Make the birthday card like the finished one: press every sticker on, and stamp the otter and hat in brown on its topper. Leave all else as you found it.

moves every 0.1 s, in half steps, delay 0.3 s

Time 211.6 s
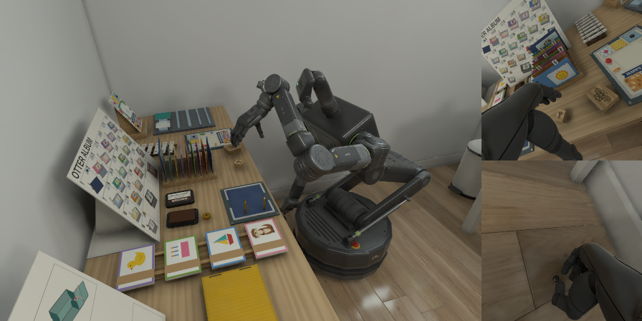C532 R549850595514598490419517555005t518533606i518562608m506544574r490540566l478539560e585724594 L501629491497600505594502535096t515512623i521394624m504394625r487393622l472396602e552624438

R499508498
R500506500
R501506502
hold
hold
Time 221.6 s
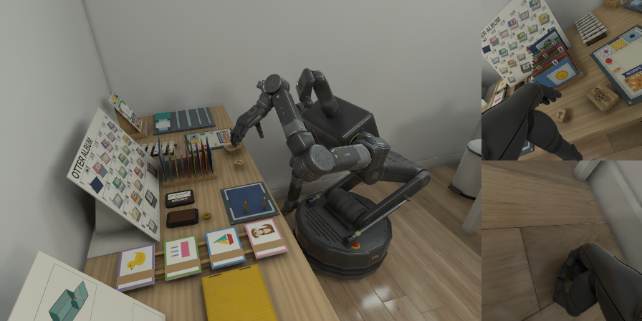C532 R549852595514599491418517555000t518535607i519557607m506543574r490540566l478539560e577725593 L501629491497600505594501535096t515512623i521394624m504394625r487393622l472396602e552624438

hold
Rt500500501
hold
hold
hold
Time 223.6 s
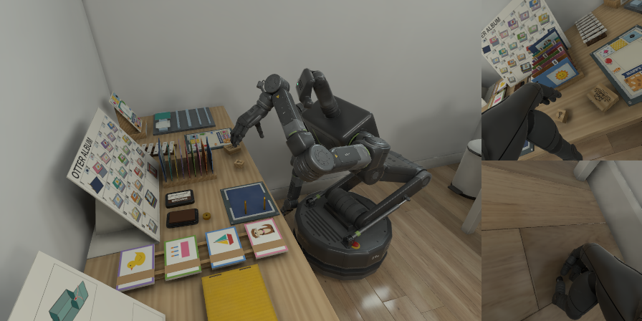C532 R549852595515598490418518555003t518534607i518560608m506543574r490540566l478539560e576725594 L501629491497600504594502535096t515512623i521394624m504394625r487393622l472396602e552624438

R502498499
hold
hold
hold
R500500500t499502502
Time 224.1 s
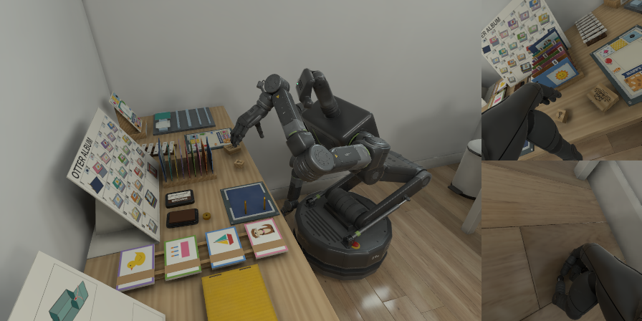C532 R549853595515598490418518555003t518534607i518560608m506543574r490540566l478539560e575725593 L501629491497600504594502535096t515512623i521394624m504394625r487393622l472396602e552624438

hold
Rt500502503
Rt500504501
Rt501505500
Rt501505500
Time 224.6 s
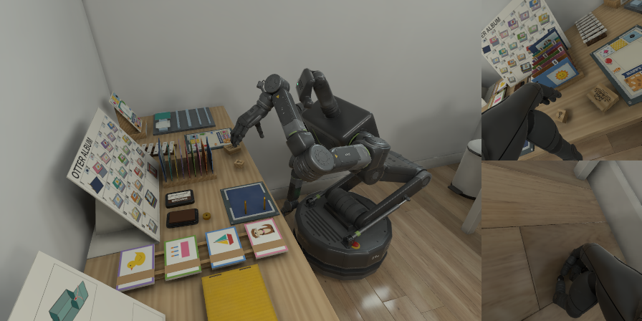C532 R549853595515598490419518555000t517537609i518559608m506543574r490540566l478539560e574725592 L501629491497600505594502535096t515512623i521394624m504394625r487393622l472396602e552624438

Rt501506499
Rt501506499
Rt501507498
Rt501507498
Rt501505499
Ri500499500
hold
Rt501505498i501498500
hold
Rt501503499i501498501
R499498498t500503499
hold
Rt500504499i500499500 L503496501
hold
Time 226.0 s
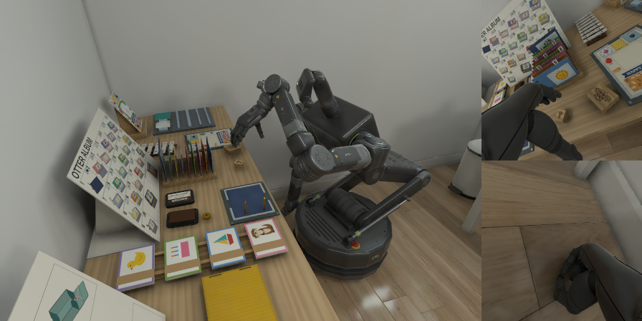C532 R550853595515598490419518555000t518538610i519560608m506543574r490540566l478539560e575725592 L501629491497600505594501535096t515512623i521394624m504394625r487393622l472396602e552624438

hold
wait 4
R499498498
Ri500498500
R499496498
hold
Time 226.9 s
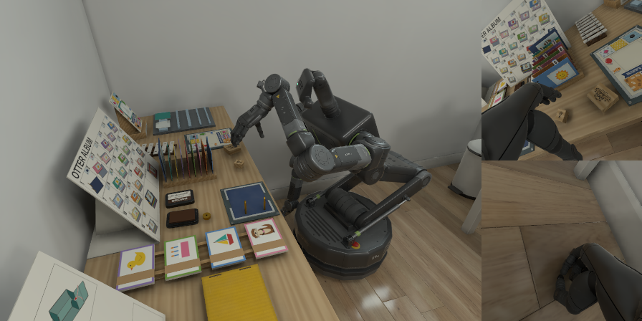C532 R550853595515598490418518555000t517539610i519560608m506543574r490540566l478539560e575725593 L502628491497600505594502535096t515512623i521394624m504394625r487393622l472396602e552624438

hold
hold
R500496500
hold
R500496500t500503499i501498500
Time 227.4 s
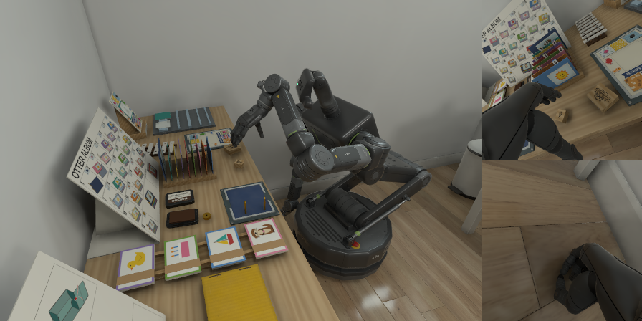C532 R550853595515598490418518555000t517539611i519561609m506543574r490540566l478539560e576725594 L501628491497600505594502535096t515512623i521394624m504394625r487393622l472396602e552624438

R501494502500500500500
hold
R501494502
R500494500
R500492500
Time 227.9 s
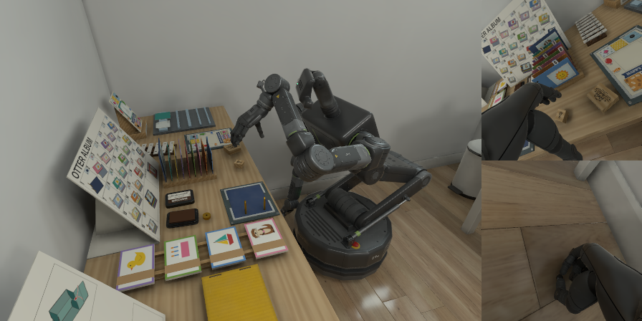C532 R550852595515598490419518555000t517540611i520561610m506543574r490540566l478539560e578725595 L502628491497600504594502535096t515512623i521394624m504394625r487393622l472396602e552624438

hold
hold
hold
hold
Rt500503499i500498500
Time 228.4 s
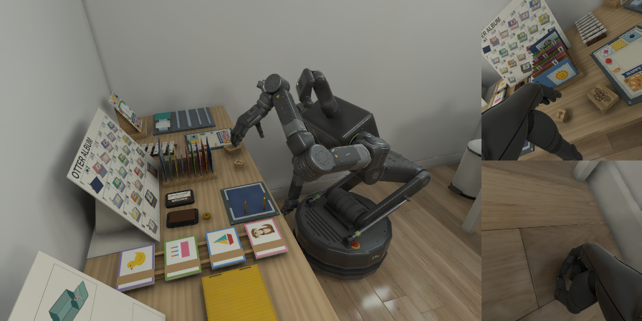C532 R549851595515598490419518555000t517540611i520561610m506543574r490540566l478539560e579724597 L501629491497600505594502535096t515512623i521394624m504394625r487393622l472396602e552624438

hold
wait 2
Rt500503499i500499501
hold
Ri501498500
hold
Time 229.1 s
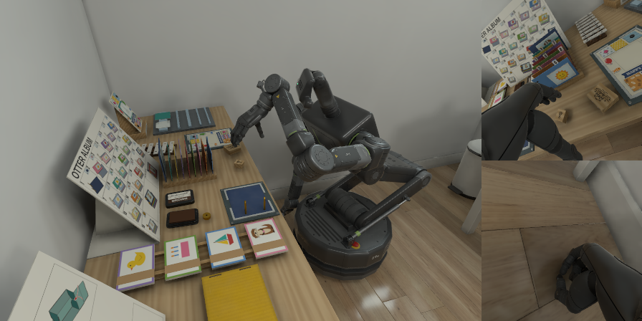C532 R549851595515598490419518555000t516540611i519561611m506543574r490540566l478539560e579724597 L501629491497600505594502535096t515512623i521394624m504394625r487393622l472396602e552624438

hold
hold
Rt500501500
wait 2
R501496502t501494496i498497496
R500496500t501490497i498501496
R497498499
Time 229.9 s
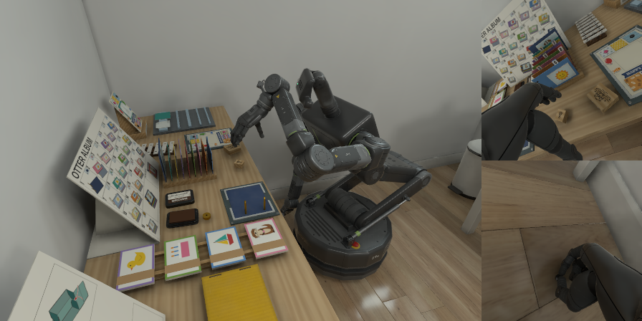C532 R549851595515598490419518555000t516544610i520559611m506543574r490540566l478539560e579724597 L501629491497600505594502535096t515512623i521394624m504394625r487393622l472396602e552624438

R495500498t500495499
R495500498
hold
hold
hold
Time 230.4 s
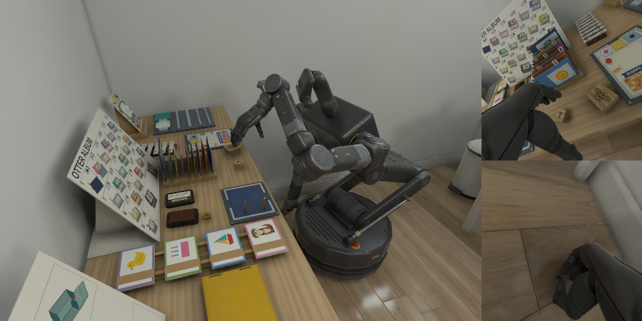C532 R549851594515598490419518555003t517534606i518560607m506543574r490540566l478539560e579724597 L501629491497600505594502535096t515512623i521394624m504394625r487393622l472396602e552624438

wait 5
R500500500
R498504501
R497506499
R500504500
R502502499
hold
